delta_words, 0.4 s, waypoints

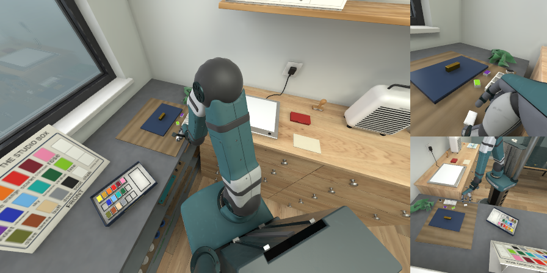R -158 659 481, -57 82 6, 10 0 99, 25, tips 15 19 125, 15 75 126, 7 43 74. Base. Camera 710, 0 81 59, 100 0 0

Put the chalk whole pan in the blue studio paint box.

R left 7 down 25 away 10 ccw 1 tipright 1 open 1t500500500m500500500
